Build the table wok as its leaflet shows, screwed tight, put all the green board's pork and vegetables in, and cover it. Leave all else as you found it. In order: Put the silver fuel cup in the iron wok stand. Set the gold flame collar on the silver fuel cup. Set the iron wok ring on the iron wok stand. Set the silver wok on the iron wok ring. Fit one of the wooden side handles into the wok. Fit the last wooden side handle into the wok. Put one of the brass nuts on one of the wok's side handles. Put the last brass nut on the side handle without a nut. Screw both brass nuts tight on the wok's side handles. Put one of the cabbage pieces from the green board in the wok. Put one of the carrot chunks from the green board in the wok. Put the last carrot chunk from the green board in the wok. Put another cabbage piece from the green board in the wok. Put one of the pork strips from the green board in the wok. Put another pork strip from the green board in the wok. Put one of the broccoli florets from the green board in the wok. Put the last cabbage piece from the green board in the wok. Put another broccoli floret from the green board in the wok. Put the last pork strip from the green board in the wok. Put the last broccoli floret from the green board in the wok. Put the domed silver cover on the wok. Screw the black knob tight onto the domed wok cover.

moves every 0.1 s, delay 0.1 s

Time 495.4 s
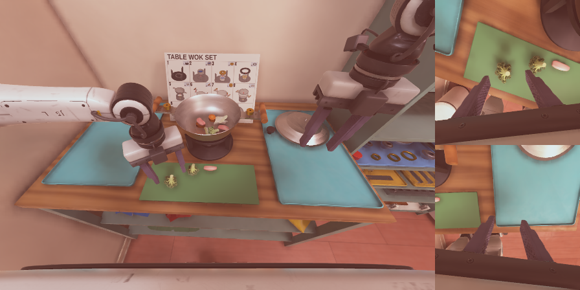C550 R563573310500600500598500479055e623523268 L461607307500600500588500547076e390528284 E500550

hold
L496502500500503500492
L493505501500507500500
L492512500500511500500
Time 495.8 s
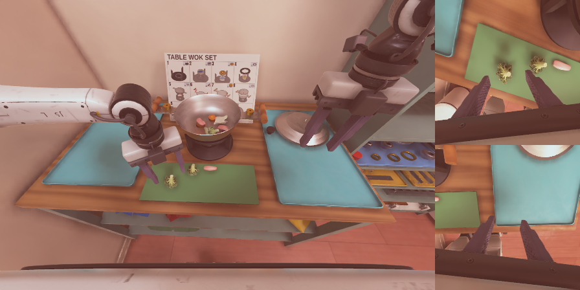C550 R563574310500600500598500479055e623524268 L460608307500600500589500545076e389528284 E500550

L494520500500513500500
L497525500500509500500
L499525500
L500519500
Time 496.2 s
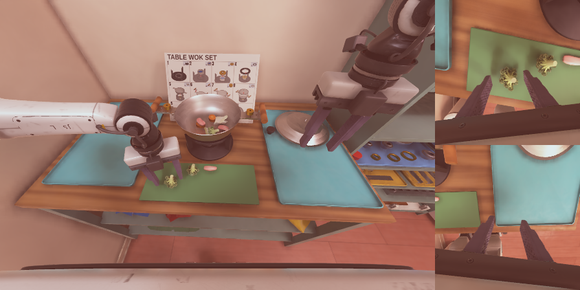C550 R563574310500600500598500479055e623524268 L458617307500600500595500530068e388532283 E500550

L500511500
L500505500
hold
hold
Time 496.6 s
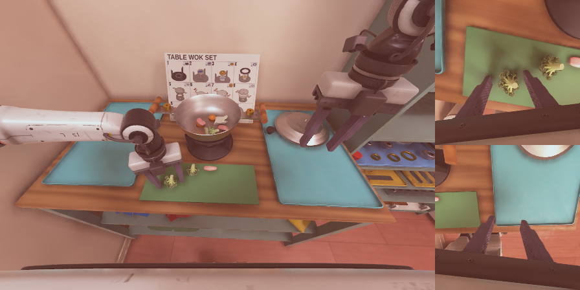C550 R563574310500600500598500479055e623524268 L457621307500600500595500530068e388535283 E500550

hold
L500500500500500500460
L500500500500500500460
L500500500500500500460
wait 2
L500500500500500500460
L500500500500500500490
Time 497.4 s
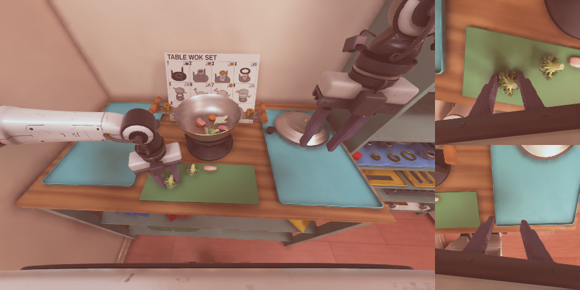C550 R563574310500600500598500479055e623524268 L458621307500600500595500530041e388535283 E500550

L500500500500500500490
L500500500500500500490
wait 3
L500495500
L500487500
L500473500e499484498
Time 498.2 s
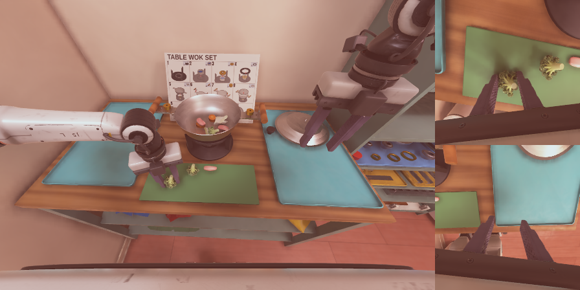C550 R563574310500600500598500479055e623524268 L458621307500600500595500530039e388535283 E500550

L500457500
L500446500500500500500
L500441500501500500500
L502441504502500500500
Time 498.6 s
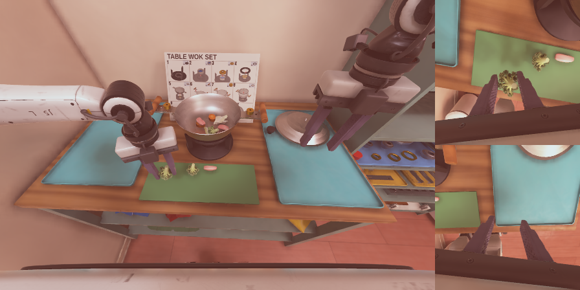C550 R563573310500600500598500479055e623523268 L458603307500600501595499531041e387526281 E500550

L505443510502500500500e506473499
L512452522501500499490e515477507
L520465538501500499490e526482516
L526481548502500499490
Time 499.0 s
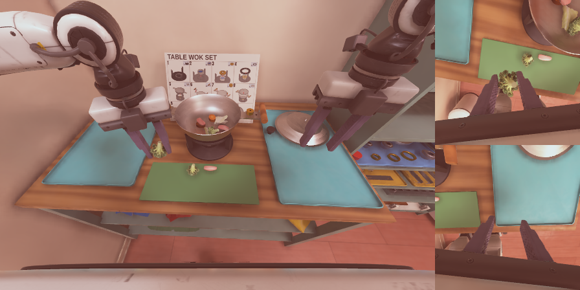C550 R563573310500600500598500479055e623524268 L460579312502600504595497531039e389516281 E500550

L529493553
L529500555503500499500
L529501556504500499500
L529502556504500499500
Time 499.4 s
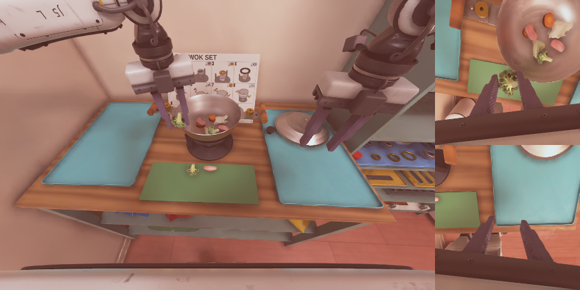C550 R563573310501600500598499479055e623523268 L472574333503600505595496530039e406514291 E500550

L529502557504500499500
L528507555504500499500
L526516551505500499500
L522529543
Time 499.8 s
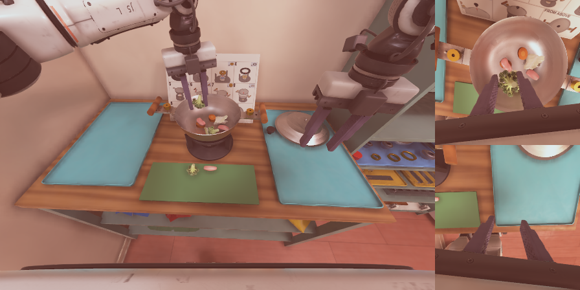C550 R563573310501600500598499479055e623523268 L484574357504600508595493530039e428516299 E500550

L515543531504500500500
L508546518
L502536509
L500522503
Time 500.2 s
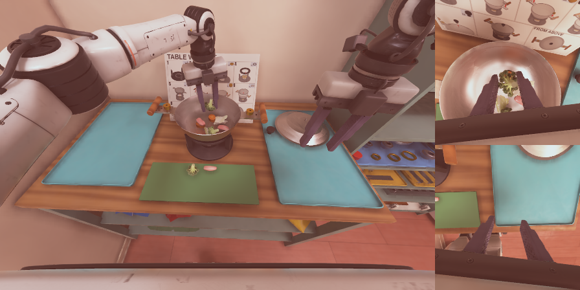C550 R563574310500600500598500479055e623523268 L491590370505599512595492530039e444526301 E500550

hold
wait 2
L500500500500500500514
hold
hold
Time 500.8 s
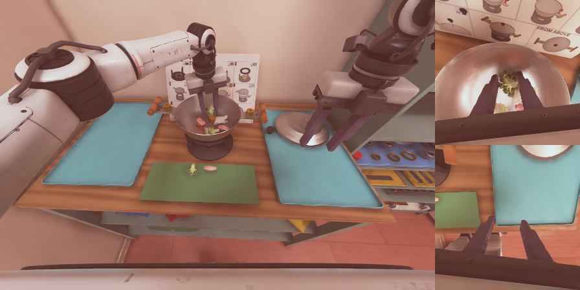C550 R563573310500600500598500479055e623524268 L491595371505599513595492530039e444529302 E500550

hold
hold
hold
L499495499
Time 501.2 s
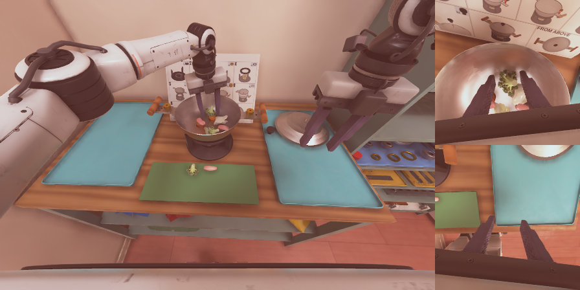C550 R563573310500600500598500479055e623524268 L491595371505599513595492530053e444529302 E500550

L499483498
L499473496
L499470495
L498476496
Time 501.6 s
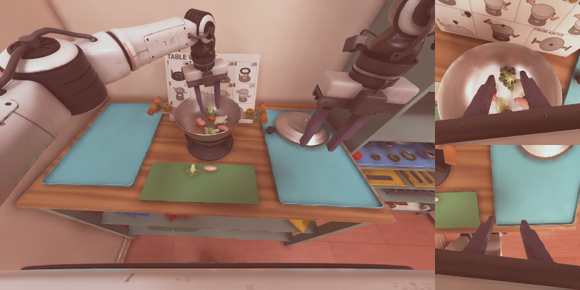C550 R563573310500600500598500479055e623524268 L491587370505599513595492530053e442525302 E500550

L499488498
hold
L500500500
hold
R496502500500500500510 L499496500
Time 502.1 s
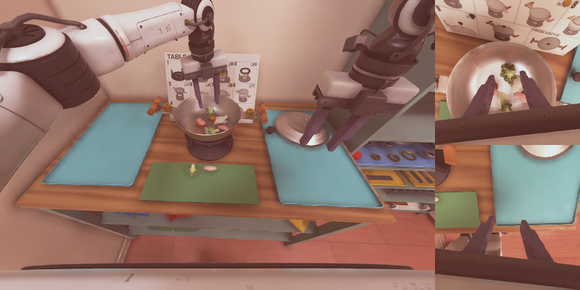C550 R563573310500600500598500479055e623523268 L491583369505599513595492530053e442522301 E500550

R489506501 L498489498
R476512502502500500500 L491482492500501500500
R460519504505500499500 L476479481499502501500
R448524506507500498500 L461482473498502501500e450484493
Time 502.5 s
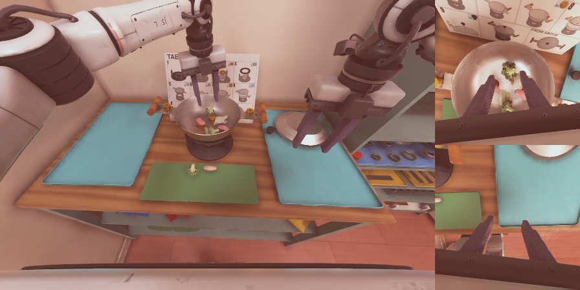C550 R558576310500600501598500479065e620524271 L489578367505599513595492529053e439520301 E500550

R441527506508500499500 L453490468497503501500
R440528506509500499500e458500536 L450498466497503501500
R441528506509500499500 L450500465497503501500
R441527507509500499500 L450500465496503501500
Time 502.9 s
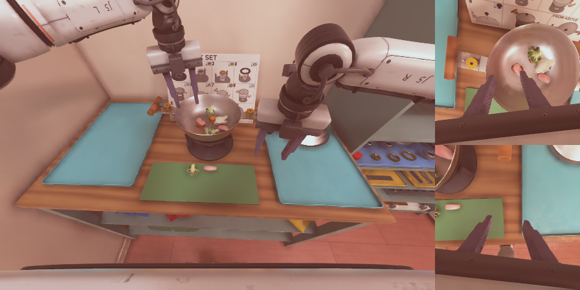C550 R534588313503599512598499479065e605524287 L471573355503599511597494525053e415515295 E500550

R441528507509500499500 L449501465496503501500
R441528507509500499500 L449502465496503502500
R443526507508500499500 L449501465496503502500
R452522506507499499500 L449500465496503501500e461503465
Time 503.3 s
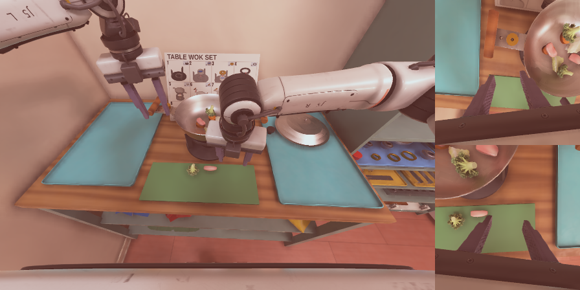C550 R508600315506597524598499479065e579528300 L449573340502600507598496521053e393517284 E500550

R466516504 L449501466497503501500
R480509502502500501500 L451501466497504502500
L453501467497504502500
R499500501 L459501472497503501500
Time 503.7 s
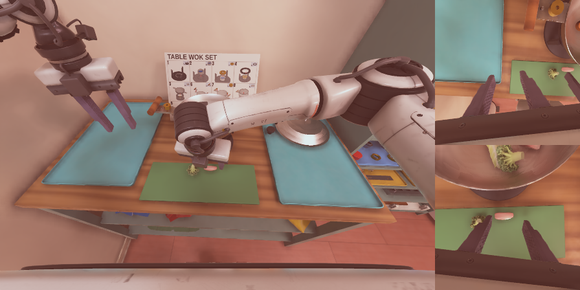C550 R493607317507595530598499479065e562532302 L430573327501600504598498517053e377519268 E500550

L470500480497501501500
L483500488
hold
L498500499
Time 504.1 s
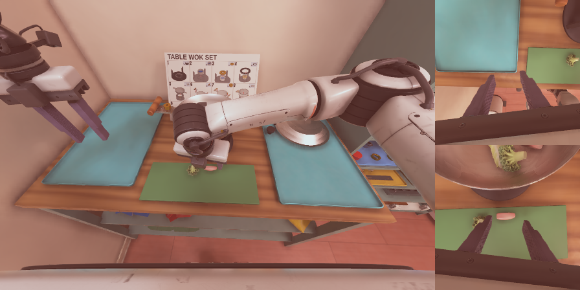C550 R492607317507595531598500479065e562532303 L414573316500600501599500514053e370523257 E500550

hold
hold
R500504501 L500500500500501500500
R501508503
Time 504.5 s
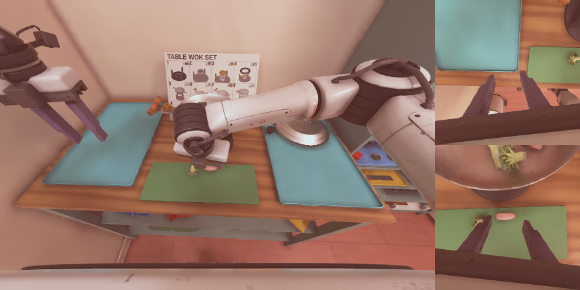C550 R492607317507595531598500479065e562532302 L414573315500600500599500514053e369523257 E500550

R501514505
R501519506
R501522506
R502521507
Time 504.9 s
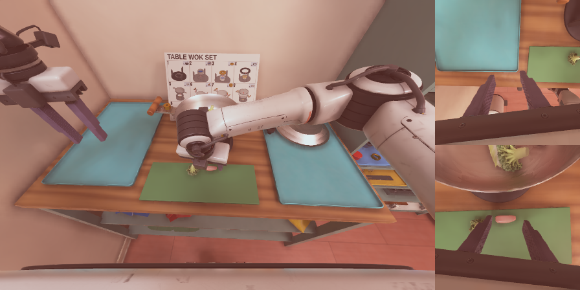C550 R493613319507595530598500479065e562535303 L414573315500600500599500513053e369523257 E500550

R501516505
R501510503
R500505502
hold
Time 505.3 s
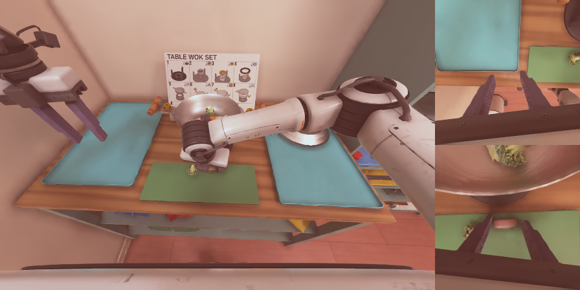C550 R493620321507595530598500479065e562539302 L414573315500600500599500513053e369523257 E500550

hold
R500501500500500500460
R500501500500500500460
R500501500500500500460
R500501500500500500460
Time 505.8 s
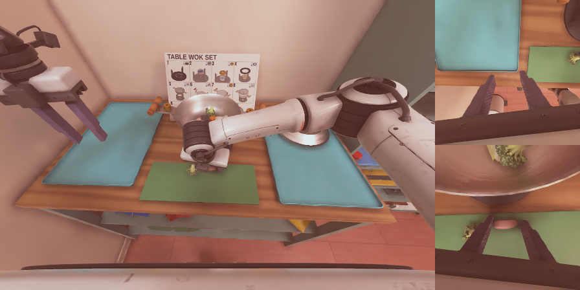C550 R493620321506595531598500479061e562539303 L414573315500600500599500513053e369523257 E500550

R500501500500500500490
R500501500500500500490
R500501500500500500490
R500501500499500500490
hold
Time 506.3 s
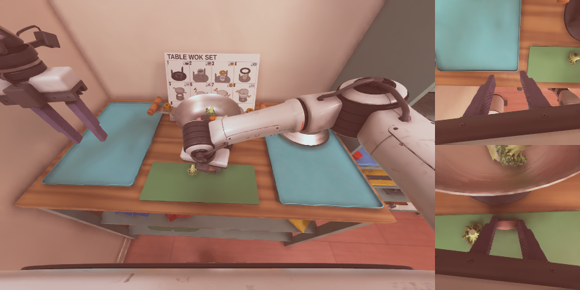C550 R493620321506595531598500479043e562539303 L414573315500600500599500513053e369523257 E500550

hold
hold
hold
R500493498 L506504500500500500521
R499482495 L514508500500501500500
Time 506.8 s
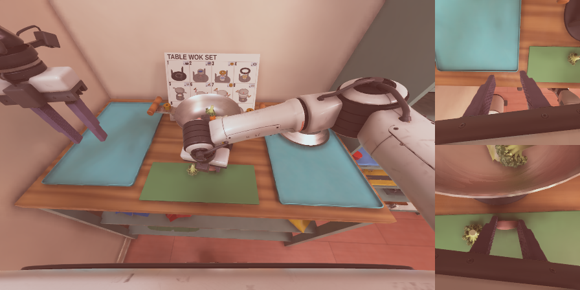C550 R493620321506595530598500479043e562539303 L414574315500600500599500514053e369523257 E500550

R499466492 L525514500502507499500
R498452489500501500500 L535519499504513497500e504501508
R498444490498503502500 L540522499505517496500e504503509
R499442492496505504500 L542523500506520496500e505504511
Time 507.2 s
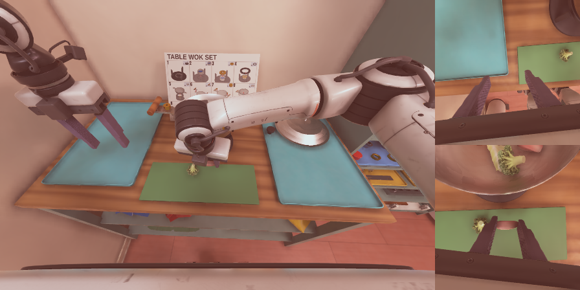C550 R492603317506595530598501479043e563531302 L426580315502600504600498500074e371524260 E500550

R501442497496506504500 L544524500507521496500e506505512
R503444504496505504500 L544524500507521496500e507507514
R507454521496505504500 L543523500507520496500e509507516
R512467539495506504500 L543523500508520497500e510506517
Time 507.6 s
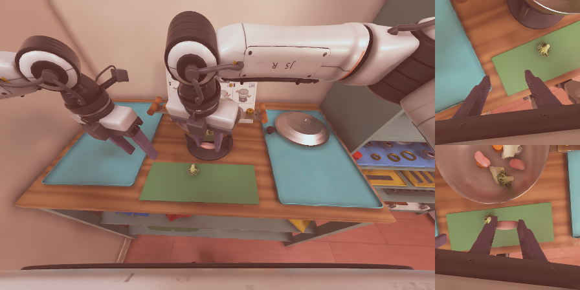C550 R493579318501597524595506471043e567520301 L445591315510599512595494469074e374526266 E500550

R516484551495506504500 L543524500509520498500
R516497555497505504500 L543523500509520498500
R516510554497505504500 L541522500508518498500
R514522550497506504500 L538520500507515498500
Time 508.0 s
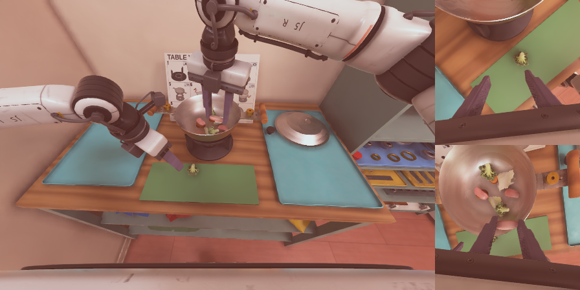C550 R500573339497599516592509462043e570519300 L464601315517597520581498442074e380529275 E500550

R510537536498505503500 L529516499505509499500
R505546522499504502500 L518510499
R501540510 L508504500
R500526504
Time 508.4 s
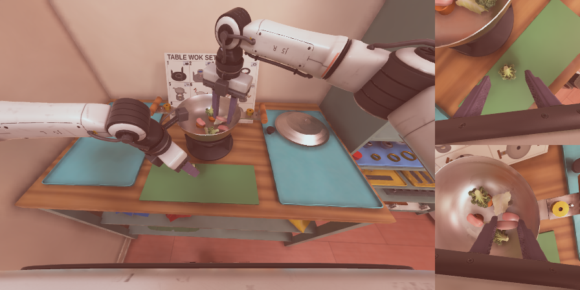C550 R503589352494599512589511455043e569528302 L475607315520595523574500433074e388533283 E500550

R500512500 L499500500
R500504500
hold
hold
R499500499499500501514 L501505501
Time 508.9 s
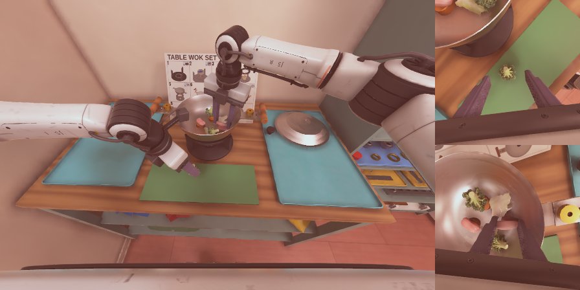C550 R503594353494599513589511456043e569532302 L474607315521595523574500433074e388533283 E500550

L503512503
R500500500500500500500 L505522505e507507507
R501498500 L506528507
R501487499 L506525506
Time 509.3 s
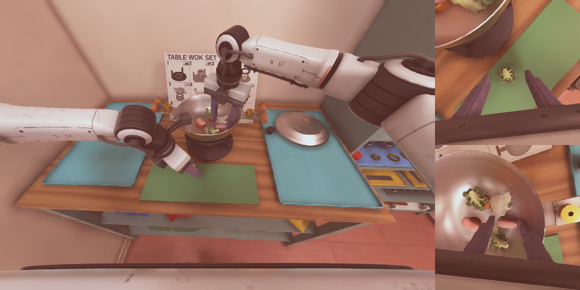C550 R503593353493599512589511455057e569532302 L476613316520595523574500433074e390535285 E500550

R501475498 L503517504
R502469496 L501507502
R502472496500500499500
R501483498
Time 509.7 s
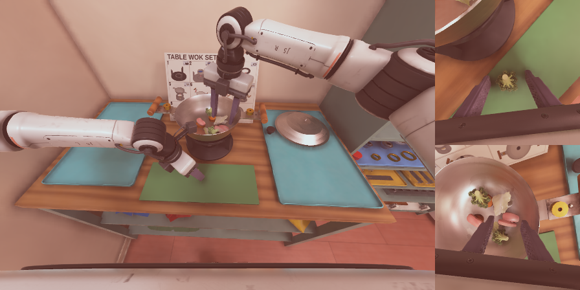C550 R504586352493599512589511456057e570527301 L477620318520595523574500433074e392539286 E500550

R500494499 L500500500
R500500500500500500500
hold
R500499499 L500500500500500500460
R503493497 L500500500500500500460
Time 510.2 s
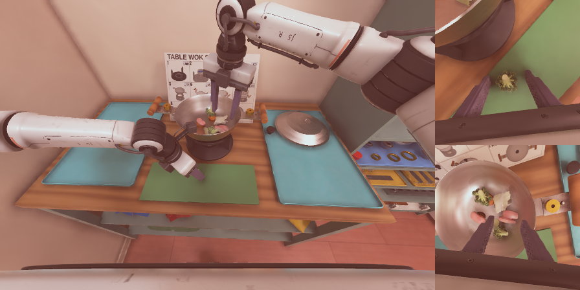C550 R504580351494599513589511456057e569525301 L477620318521595523574500433074e392539286 E500550

R508486494 L500500500500500500460
R523485483499498499500
R538487473498495498500 L500500500500500500460
R548493467497494498500 L500500500500500500460
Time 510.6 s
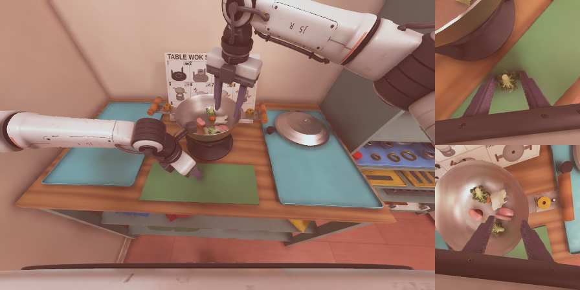C550 R507576349494599513589511456057e575523300 L477620318521595523574500433053e392539286 E500550

R552498464496493498500 L500498499500500500490
R552500463496493498500 L499492498500500500490
R552500463496494498500 L497482497500500500490
R553501463495494497500 L495465495
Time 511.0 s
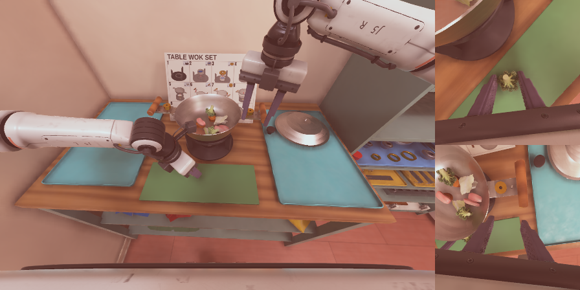C550 R530573333496600509594507465057e597523292 L477619317521595523574500433044e391538286 E500550

R552501463495493497500 L494451493500499501500
R550501464495493498500 L495444495499497501500
R547501467496494498500e534503464 L497441498498495501500
R536500476497495498500 L500440505498494502500
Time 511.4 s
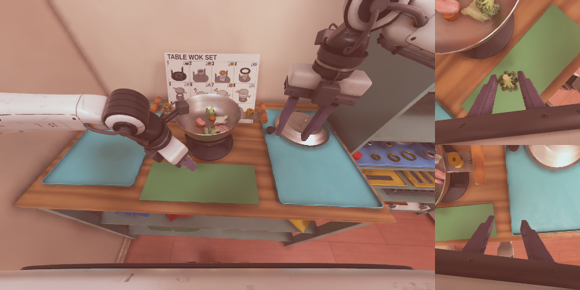C550 R552573317499600503597502474057e616526278 L475600315520595524576500435044e388529283 E500550

R523500484497497499500 L502443513499494502500e513469504
R511500492 L505455530499494502500e518474508
L508469546499494501500
L510485556499494501500
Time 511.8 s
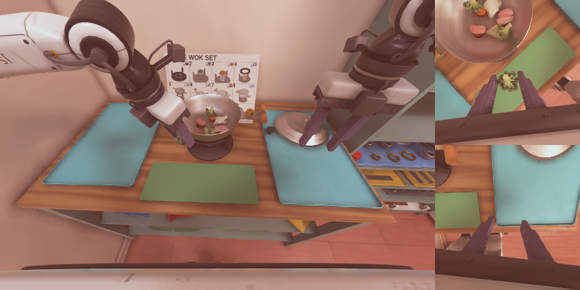C550 R563574310500600500598501479057e623527269 L476576322516596524581501442044e393517285 E500550

L511497560500494501500
L510509559501494501500
L510519556502494501500
L508533543502494501500
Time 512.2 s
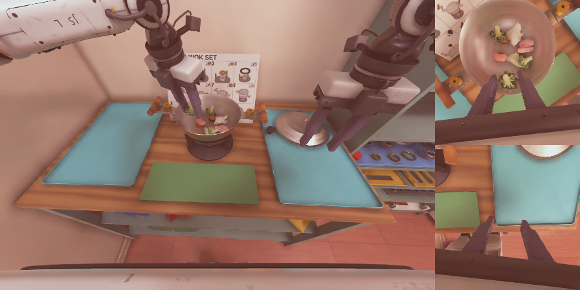C550 R563573310500600500598500479057e623527269 L480573346512597522586501449044e408517293 E500550

L505544529502495501500
L502539515
L500527505501499500500
L500514501
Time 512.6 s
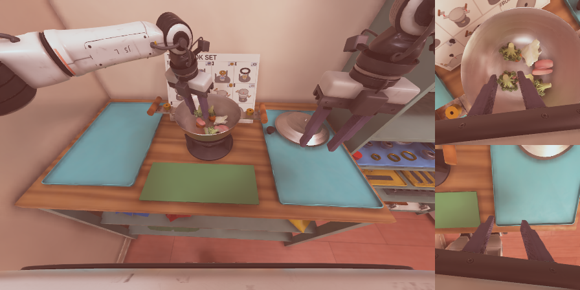C550 R563573310500600500598500479057e623527269 L483587359509597523589502455044e416524298 E500550

hold
hold
hold
R507498506501501500477 L500500499500500500514
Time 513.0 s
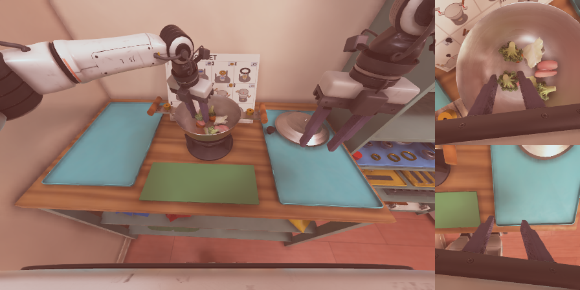C550 R563573310500600500598500479057e623527269 L483592360509597524589503455044e416526298 E500550

R517494513501502499500
R531488522502503499500
R542483531503505498500
R549481536504506498500
